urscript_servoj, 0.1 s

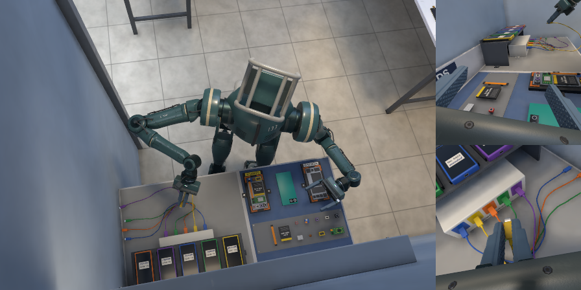R joints 64 71 -65 138 -142 84 75, 456 -280 1013, 73 -13 -67, -17 -99 0, 11. L joints -17 25 42 116 115 -83 97, 349 320 1000, 55 -83 -7, -80 -50 -35, 110. Torso joints 390. Base. Camera 690 -162 2515, -33 0 -94, -13 99 5
servoj([1.1132, 1.2356, -1.1312, 2.4127, -2.4758, 1.4577, 1.3099]) # right
rq_move(229) # right
servoj([-0.2902, 0.4375, 0.7392, 2.0306, 2.0119, -1.4477, 1.6847]) # left
rq_move(0) # left
set_torso([0.390])
set_base([0.000, 0.000, 0.0000])

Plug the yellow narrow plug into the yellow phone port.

servoj([1.1427, 1.0814, -1.1564, 2.3936, -2.4872, 1.4965, 1.2832]) # right
rq_move(255) # right
set_base([0.000, 0.000, 0.0002])
